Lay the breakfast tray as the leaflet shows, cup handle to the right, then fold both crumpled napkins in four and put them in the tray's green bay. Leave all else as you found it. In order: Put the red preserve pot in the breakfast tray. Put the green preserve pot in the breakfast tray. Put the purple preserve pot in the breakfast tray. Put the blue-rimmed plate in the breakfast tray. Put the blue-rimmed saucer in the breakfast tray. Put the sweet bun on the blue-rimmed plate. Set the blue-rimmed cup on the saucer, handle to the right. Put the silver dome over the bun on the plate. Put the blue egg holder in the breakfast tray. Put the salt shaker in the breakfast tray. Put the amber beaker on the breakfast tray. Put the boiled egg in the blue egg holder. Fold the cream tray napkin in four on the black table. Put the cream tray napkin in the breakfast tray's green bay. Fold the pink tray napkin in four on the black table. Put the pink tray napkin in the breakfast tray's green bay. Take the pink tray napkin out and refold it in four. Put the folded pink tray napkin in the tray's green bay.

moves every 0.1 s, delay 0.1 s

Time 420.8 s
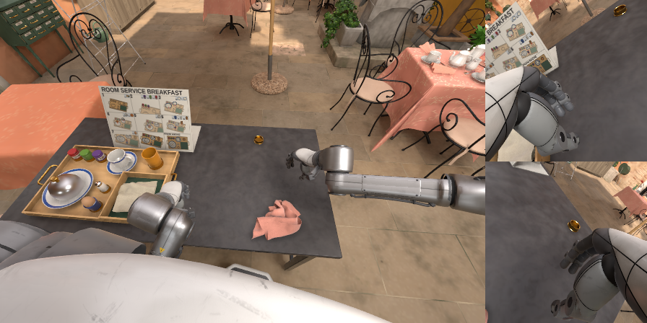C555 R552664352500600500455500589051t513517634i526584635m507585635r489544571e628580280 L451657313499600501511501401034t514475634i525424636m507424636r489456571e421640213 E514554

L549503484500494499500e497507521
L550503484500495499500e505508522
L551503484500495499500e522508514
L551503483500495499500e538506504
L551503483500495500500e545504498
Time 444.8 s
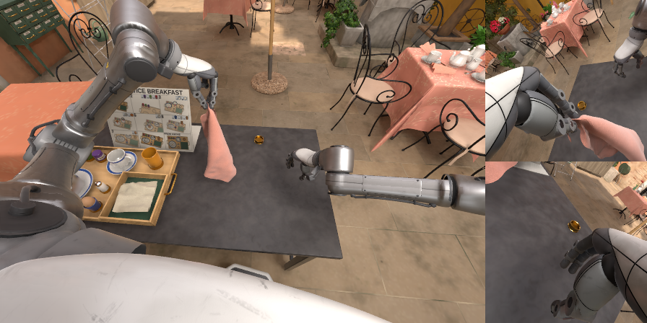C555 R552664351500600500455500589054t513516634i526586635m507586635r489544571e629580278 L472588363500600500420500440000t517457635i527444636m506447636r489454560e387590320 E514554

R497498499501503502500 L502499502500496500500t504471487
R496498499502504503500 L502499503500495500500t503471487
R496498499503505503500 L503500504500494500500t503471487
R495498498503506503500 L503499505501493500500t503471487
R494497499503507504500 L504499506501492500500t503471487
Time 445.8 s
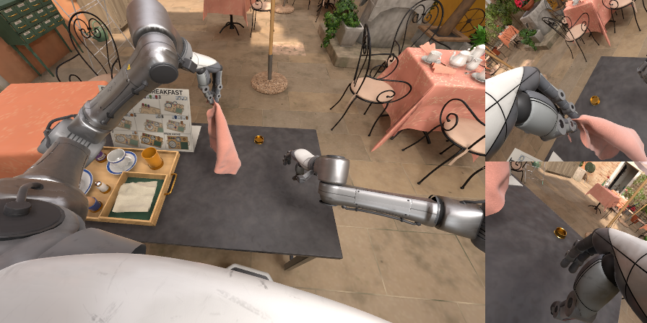C555 R546661352487599511478486596055t513515634i526586635m507587635r489544571e627596269 L475589370500600499440500420000t517457635i527444636m506447636r489454560e393590325 E514554

R491496499504509506500 L506500508501488501500t503471488
R491497499504509506500 L506499508501489500500t503471487e504490508
R491497499505510505500 L504499506500489500500t503471487e500486507
R490497498505510505500 L502499504500488500500t503471487e501487507
R491497498505509506500 L502500502501488500500t503471487e501487506
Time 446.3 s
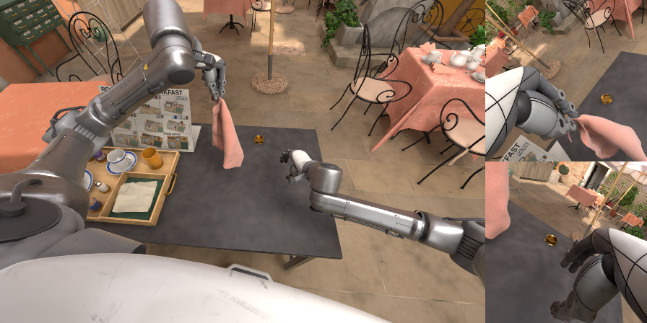C555 R541660352480596521496477597055t513515634i526586635m507587635r489544571e622607263 L478589374499600499458499409000t517456635i527444636m506447636r489454560e396586329 E514554

R491497499504509506500 L503499502501489500500t503471488e501488506
R491497499504509506500 L503498502500489500500t503471488e503488507
R491497499505509505500 L503499502500489500500t503471487e502488507
R491498499505510505500 L502499502500488500500t503472487e500483507
R491497499504510506500 L502499502500488500500t503472487e500482507
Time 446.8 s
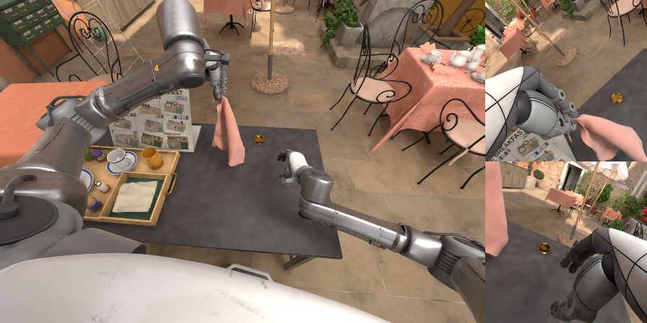C555 R535658353474591533517470594055t513515634i526586635m507587635r489544571e615618258 L479589376500600499480499402000t517456635i527444636m506447636r489454560e396579332 E514554

R491497499504509506500 L502499502500489500500t503472488e501481507
R491497499505509506500 L503499501500489500500t503472488e504481508
R491497499505510505500e482516494 L503499501501489500500t503472488e504480508
R490497498505510505500 L503499502501488500500t503472488e506481508
R491497499504509506500 L502498502500488500500t503472488e507480508
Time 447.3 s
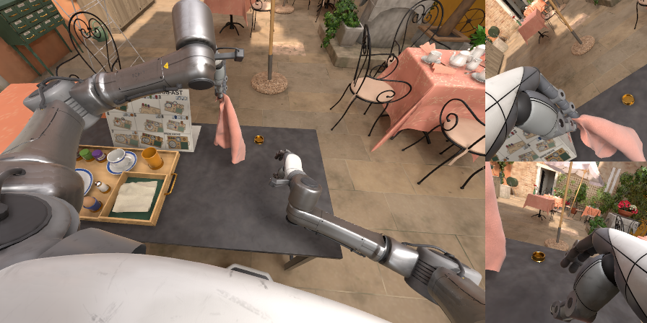C555 R531657353472586543533466588055t513515634i526586635m507587635r489544571e606627254 L480590378500600500499500400000t517456635i527444636m506447636r489454560e397569336 E514554

R491497499504509506500 L502498501500489500500t503472488e506482507
R491497499504509506500 L503499501500489500500t503472488e507481507
R490497499505510505500 L503499501500489500500t503472488e508482507
R491497499505510505500 L503499502500489500500t503472488e509481507
R491497499505509505500 L503499502500489500500t503472488e510481507
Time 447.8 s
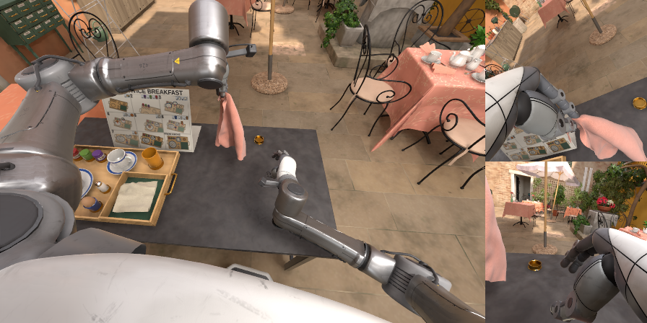C555 R526655354472578555553464577055t513515634i526586635m507587635r489544571e595634251 L482590380500600500521500402000t517456635i527444636m506447636r489454560e401559339 E514554

R491497499504509506500 L503499502500488500500t503472488e511481507
R490497499504509506500 L503498501500488500500t503472488e510483506
R490497499504509506500 L503498501500489500500t503472488e511482506
R490498499504510506500 L503499501500489500500t503472488e511481506
R491497499505510506500 L503499501500489500500t503472488e511481505
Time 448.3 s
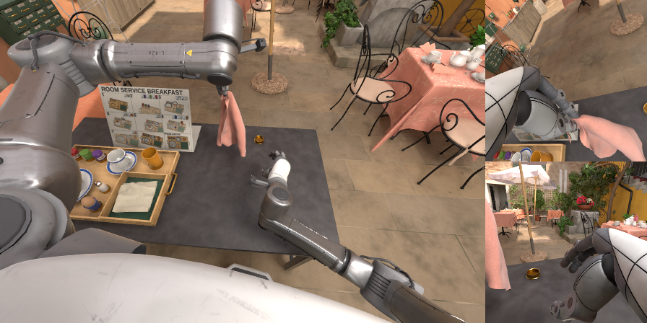C555 R521654354474571565568466565055t513515634i526586635m507587635r489544571e584640249 L483590381500600499541499409000t517456635i528444636m506448636r489454560e405549342 E514554

R491496499505510505500 L503498501500488500500t503472488e512482505
R491497499504509505500 L503499502500488500500t503472488e514484505
R491497499504509506500 L503498502500489500500t503472488e512484504
R491497499504508505500 L503499501500490500500t503472488
R492498498503507504500 L503499500500491500500t503472488e511491503
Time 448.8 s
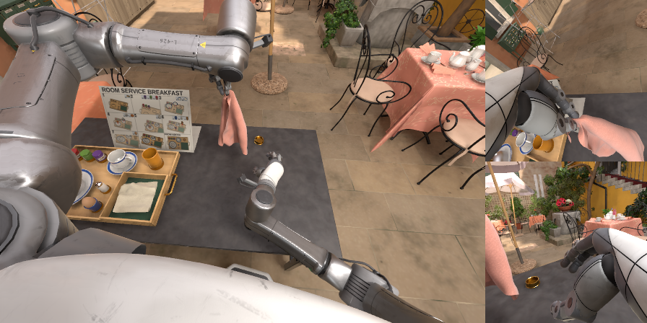C555 R517653355478565573579468552055t513515634i526586635m507587635r489544571e572643248 L484590383500600499556499417000t517456635i528443636m506448636r489454560e411541344 E514554

R493497499503506504500 L503498500500493500500t503472488
R495498499503506504500 L502498500500494501500t503472488e508489502
R496498499502505503500 L502499500500494501500t503472488
R497498499502503502500 L502499500501495500500t503472488e506489501
R498499499501502501500 L502500499500497500500t503472488
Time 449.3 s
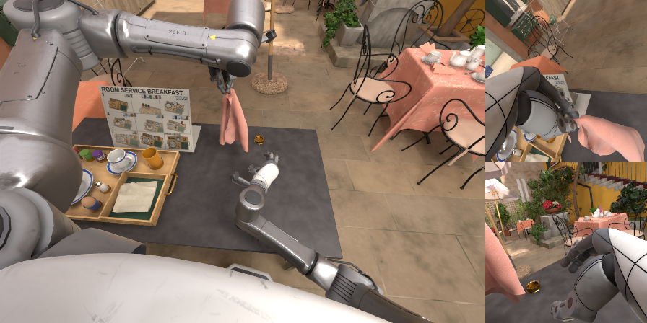C555 R514652355482560578586471543055t513515634i526586635m507587635r489544571e565643247 L485590383500600499565500424000t517455635i528443636m506448636r489454560e415536345 E514554

R499499499501502501500 L501498499500498500500t503472488e504492500
Lt503472488
Lt503472488
Lt503472488
Lt503472488
Lt503472488
L501499498t503472488
Lt503472488
Lt503472488
Lt503472488
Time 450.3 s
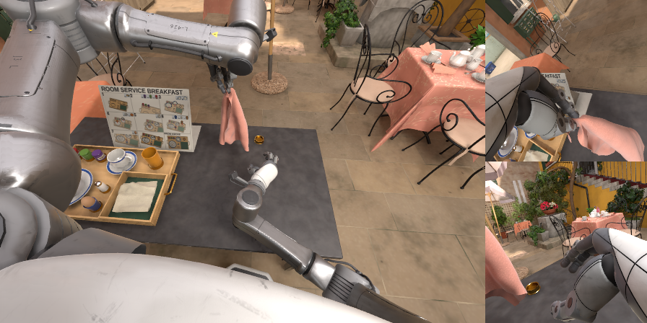C555 R514651355483560578586471541055t513515634i526586635m507587635r489544571e564644248 L485590383500600499567499426000t517455635i528443636m506447636r489454560e415534344 E514554

Lt503472488
Lt503472488
Lt503472488
Lt503472488
Lt503472488
L502498498t503472488
Lt503472488
Lt503472488
Lt503472488
Lt503472488
Lt503472488
Lt503472488
R500498499 Lt503472488
R499498500499501501500 Lt503472488
R497498502499503502500 Lt503472488
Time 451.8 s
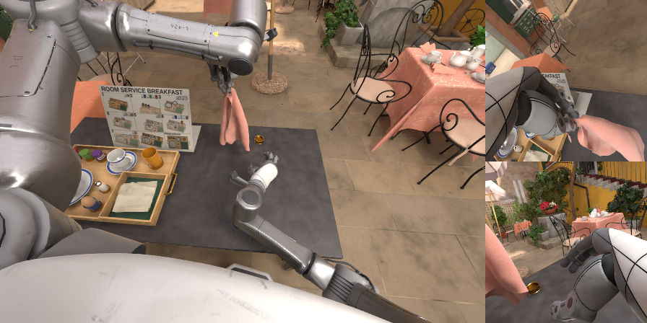C555 R513651355483560578587472541055t513515634i526586635m507587635r489544571e563644248 L485589383500600499567499426000t517455635i528443636m506447636r489454560e416534345 E514554

R495498504498504503500 Lt503472488
R493497506498506503500 Lt503472488
R491496507497507504500e477495513 Lt503472488
R490496508496508505500e480492520 Lt503472488
R490495508496509505500e483490525 Lt503472488
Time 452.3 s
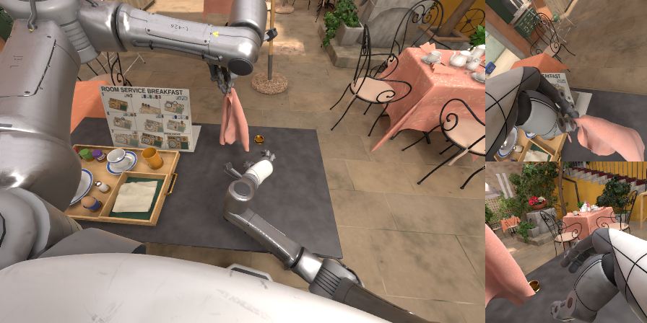C555 R510650359487563577592480533055t513515634i526586635m507587635r489544571e554642253 L485590383500600499567499426000t517455635i528443636m506447636r489454560e416534345 E514554

R491496509496509505500e485488527 Lt503472488
R492497509496508505500e486487526 Lt503472488
R492497510496507504500e488487526 Lt503472488
R493499512497506503500e491486527 Lt503472488
R494501516498504502500e494485527 Lt503472488
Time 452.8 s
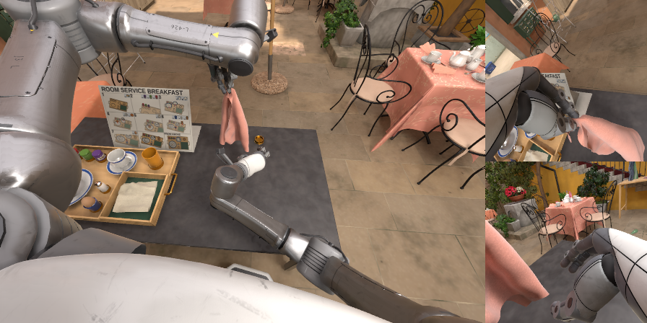C555 R505650365493566574597489519055t513515634i526586635m507587635r489544571e548636266 L485590383500600499567500426000t517455635i528443636m506447636r489454560e416534344 E514554

R496503519e499484527 Lt503472488
R498505519e502485525 Lt503472488
R500505516e504486523 Lt503472488
R500504513e504487520 Lt503472488
R500502509e503489516 Lt503472488
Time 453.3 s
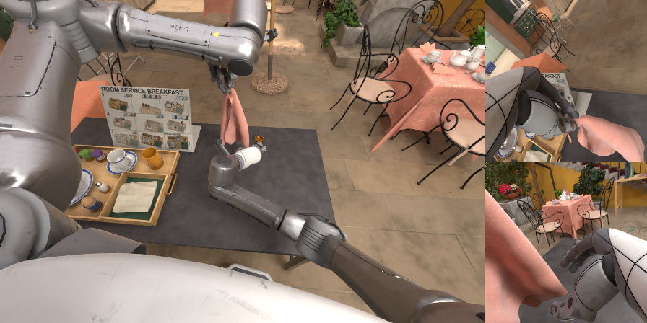C555 R504653374493567574598489518055t513515634i526586635m507587635r489544571e549629277 L485590383500600499567499426000t517455635i528443636m506447636r489454560e416534344 E514554

R500501505e502493511 Lt503472488
R501500501 Lt503472488
Lt503472488
Lt503472488
Lt503472488
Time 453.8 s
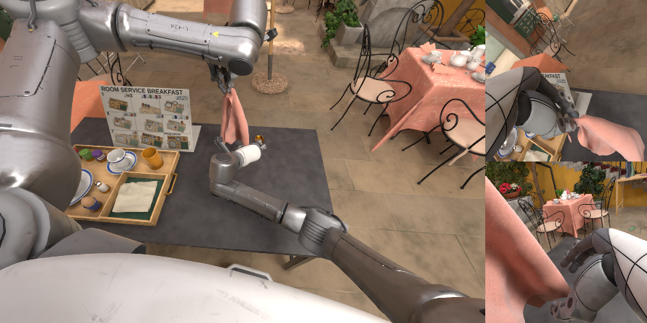C555 R504653375493567574598489519055t513515634i526586635m507587635r489544571e549627279 L485589383500600499567499426000t517455635i528443636m506447636r489454560e416534344 E514554

Lt503472488
Lt503472488
Rt501503500i500497500m500497500 Lt503472488
R501498498t501505500i500495500m500495500e501497504 L501499500t503472488e502496500
R501498496t501505500i500495500m500495500e504495506 L502498502t503472488e503492500
R501497495t501504500i500495500m500495500e505495506 L503498503t503472488e505491500
R502497494t501504500i500495500m500495500e505496505 L503499504t503472488e506493500
R502496494i500496500m500496500e506497505 L503498506501499500500t503472488e506493500
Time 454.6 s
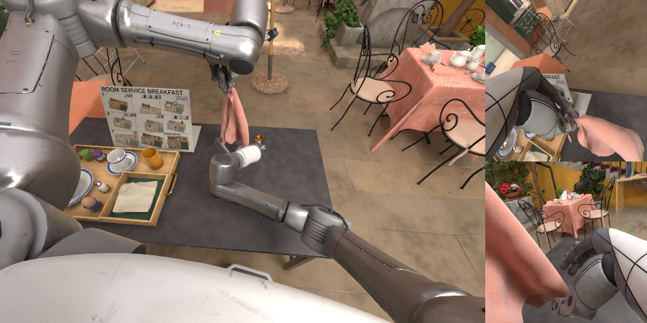C555 R504653374493567574598489519042t514521634i526579635m507579635r489544571e552626281 L486590385500600499567500426000t517455635i528443636m506447636r489454560e417530344 E514554

R502495493t501503500m500497500e506497505 L504498508t503472488e508493501
R502494491t500503500i500498500e507497505 L505498510501499500500t503472488e509493501
R504494491t500499500i500499500e507498503 L505497511500499500500t503472488e511494502
R505493491t500499500e505502499 L507497511500498500500t503472488e512498503
R506492492500501501500t500501500e503504496 L511496510t503472488e515498503
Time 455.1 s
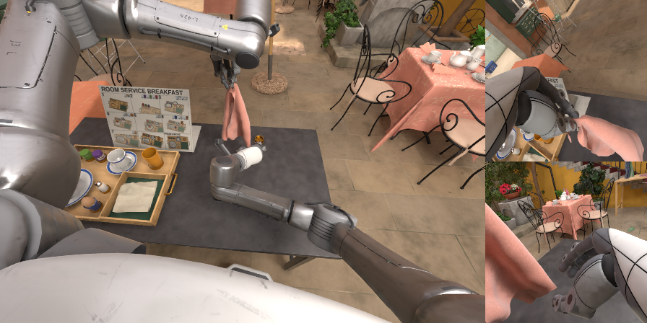C555 R505650370493567574598489519037t514523634i525576635m507577635r489544571e556626282 L488589391500600499569500427000t517455635i528443636m506447636r489454560e422527345 E514554

R506493495502501502500 L514496507501498500500t503472488e519491502
R506494498504500502500 L516495504501497500500t503472488e522489502
R507495499505500502500e505504495 L517495500501496500500t503472488e521493502
R507494499505500502500e504506492 L517496497501497500500t503472488
R507493499505500502500e503506492 L517496496501497500500t503472488
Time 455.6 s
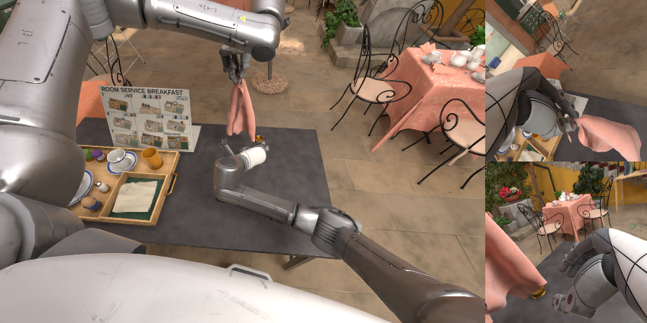C555 R508647370491562578598492518035t514525634i525576635m507577635r489544571e558628279 L496587393500600500572500431000t517455635i528443636m506447636r489454560e431523345 E514554

R508492500505500503500e505504494 L517496495500497500500t503472488e522492501
R509493501505500503500 L517496496500497500500t503472488e523488499
R509493501505501502500 L518495496500497500500t503472488e522492499
R509493501505501502500 L518495496500497500500t503472488e519498500
R508493501505500502500 L517496496500497500500t503472488e520499500
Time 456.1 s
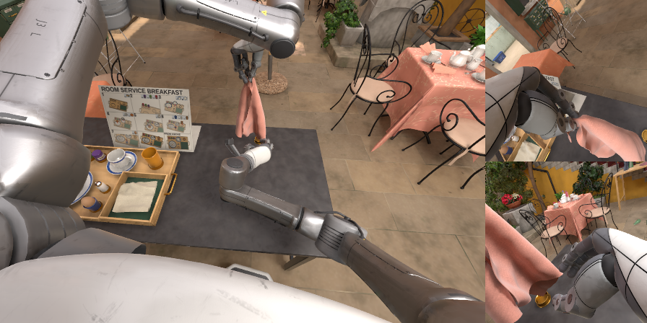C555 R512643371489555583598494516035t514525634i525576635m507577635r489544571e561630277 L504586392500600500576500435000t518455635i528443636m506447636r489454560e441519345 E514554

R508493500505500503500 L517495496500497500500t503472488e522493498
R508493500505500502500 L517495496501497500500t503472488e523491497
R508493500505500502500 L516496495501497500500t503472488e520493497
R507495500504500502500 L513496496t503472488
R506495500503500502500 L511497496500498500500t503473488
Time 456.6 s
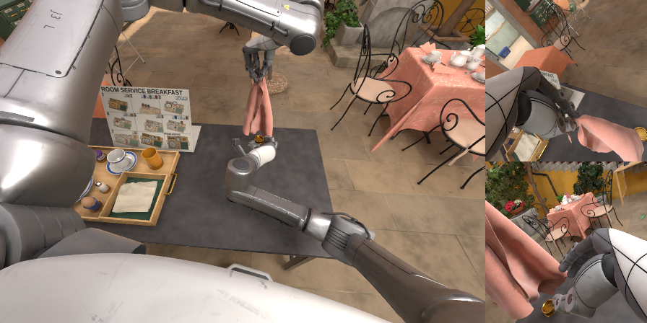C555 R515640372487548587599497516035t514525634i525576635m507577635r489544571e566630276 L512584391500600500579501439000t518455635i528443636m506447636r489454560e450515344 E514554

R505496500503500501500 L510497498t503473488
R503496500502500501500 L508498498500499500500t503473488
R503497500502500501500 L506498498500499500500t503472488
L505497497t503472488
R502498499 L503498497500499500500t503473488
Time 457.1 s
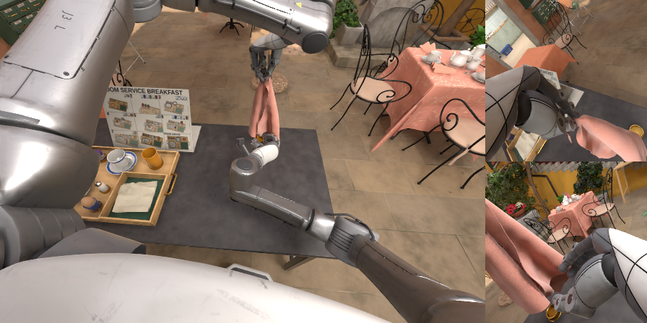C555 R517639372486545588599498516035t514525634i525576635m507577635r489544571e568630275 L516584390500600500580500440000t518455635i528443636m506447636r489454560e454516344 E514554

Lt503473488
Lt503473488
L500499499t503473488
Lt503473488
Lt503473488
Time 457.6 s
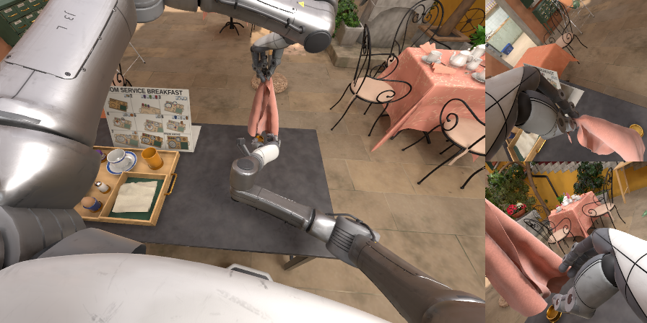C555 R518638372486545588599498516035t514525634i525576635m507577635r489544571e568630275 L516584390500600500581500441000t518455635i528443636m506447636r489454560e455516344 E514554

Lt503473488
Lt503473488
Lt503473488
Lt503473488
Lt503473488
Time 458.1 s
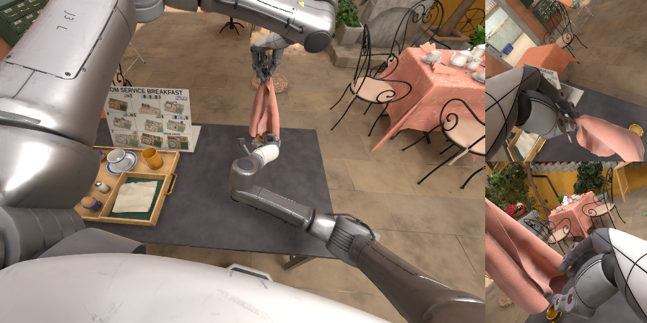C555 R518638372486545588599498516035t514525634i525576635m507577635r489544571e568630275 L516584390500600500581500441000t518455635i528443636m506447636r489454560e455516344 E514554

Lt503473488
Lt503473488
Lt503473488
Lt503473488
Lt503473488
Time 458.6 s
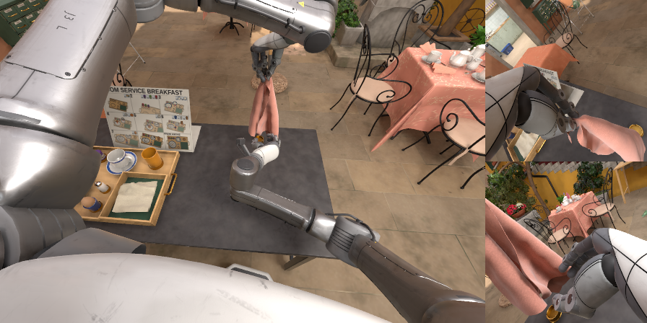C555 R518638372486545588599498516035t514525634i525576635m507577635r489544571e568630275 L516584390500600500581500441000t518455635i528443636m506447636r489454560e455516344 E514554

Lt503473488
Lt503473488
Lt503473488
Lt503473488
Lt503473488
Lt503473488
Lt503473488
Lt503473488
Lt503473488
R500500500 Lt503473488
R499500501 Lt503473488
R499500503 Lt503473488
R499499505 Lt503473488
R498499507 Lt503473488
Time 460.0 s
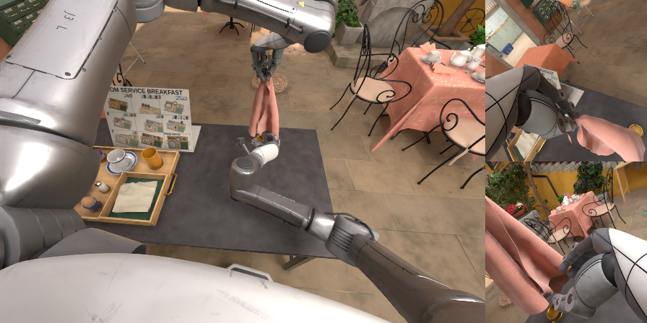C555 R517639374486545588599498516035t514525634i525576635m507577635r489544571e567630276 L516584390500600500581500441000t518455635i528443636m506447636r489454560e455516344 E514554

R498500508 Lt503473488
R498500508 Lt503473488
R499500508 Lt503473488
R499500508 Lt503473488
R498500508 Lt503473488
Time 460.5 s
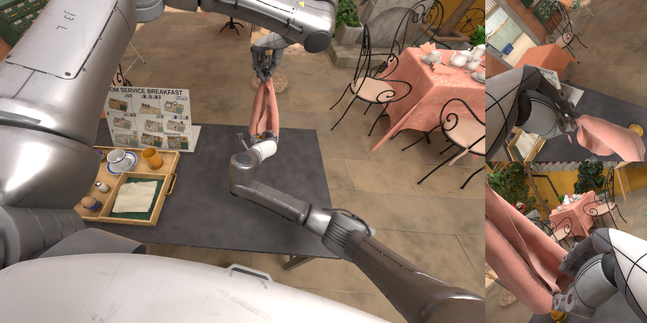C555 R516639379486545588599498516035t514525634i525576635m507577635r489544571e565628278 L516584390500600500581500441000t518455635i528443636m506447636r489454560e455516344 E514554

R498500508 Lt503473488
R498500508 Lt503473488
R499500508e497494508 Lt503473488
R499500507e498494508 Lt503473488
R499500505 Lt503473488
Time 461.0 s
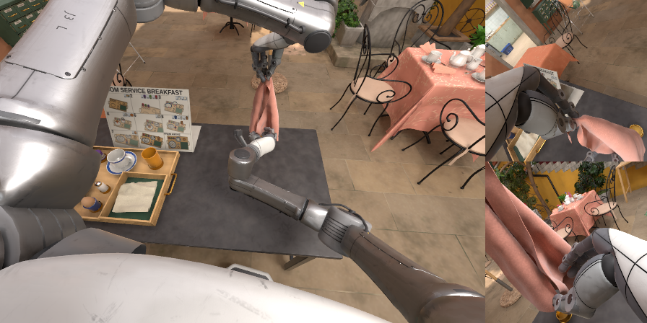C555 R515640384486545589599498516035t514525634i525576635m507577635r489544571e563626281 L516584390500600500581500441000t518455635i528443636m506447636r489454560e455516344 E514554

R499500503 Lt503473488
Lt503473488
Lt503473488
Lt503473488
Lt503473488
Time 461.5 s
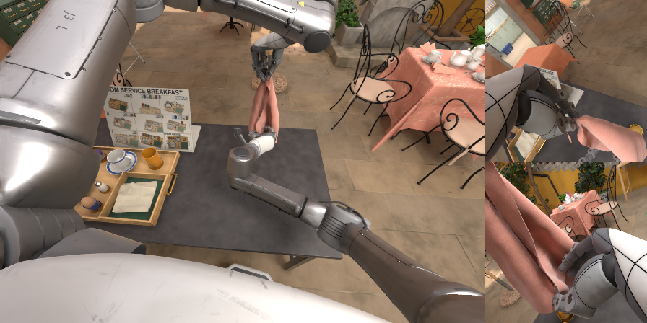C555 R515640385486545588599498516035t514525634i525576635m507577635r489544571e562626282 L516583390500600500581500441000t518455635i528443636m506447636r489454560e455516344 E514554

Lt503473488
Lt503473488
Lt503473488
Lt503473488
Lt503473488
